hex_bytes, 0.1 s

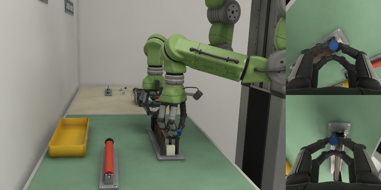R 49 295 1146, 0 100 0, 99 0 15, 17, tips 19 -16 146, 18 17 146, -18 5 142, -18 -5 142. L 99 295 937, 0 100 1, -50 0 -86, 17, tips 19 17 146, 18 -16 146, -18 -5 142, -18 5 142. Base. Camera 377, 0 19 98, 100 -2 0

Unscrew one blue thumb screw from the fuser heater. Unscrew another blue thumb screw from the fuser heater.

8028357FF7FB7FC51DFB88008008008008008008008008008008008008068367FE7ED801522FBE800800800800800800800800800800800800800800800
